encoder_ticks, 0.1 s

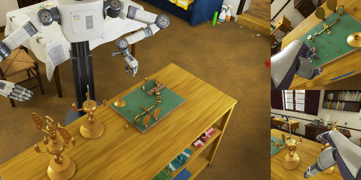R joints 31 63 -13 69 129 -77 -40, 550 -425 1179, 2 69 -72, 79 44 44, 96, tips 15 -12 123, 21 106 124, 4 106 125, -13 107 122, -28 104 102. L joints 59 66 -109 144 9 -91 118, 332 255 966, 0 -1 -100, -89 -45 0, 16, tips 15 -25 124, 15 -68 125, 7 -44 75, -10 -40 66, -21 -39 59. Torso joints 844. Base. Camera 1721 -324 2156, -68 31 -66, 38 93 4
2406,2766,1899,2835,3515,1177,1592,96,15,-12,123,21,106,124,4,106,125,-13,107,122,-28,104,102,2720,2796,806,3684,2151,1011,3388,16,15,-25,124,15,-68,125,7,-44,75,-10,-40,66,-21,-39,59,844,0,0,2048

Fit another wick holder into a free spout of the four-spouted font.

2407,2765,1898,2834,3514,1177,1592,96,15,-12,123,21,106,124,4,106,125,-13,107,122,-28,104,102,2684,2899,800,3661,2114,1085,3418,16,15,-25,124,15,-68,125,7,-44,75,-10,-40,65,-21,-39,59,844,0,0,2048
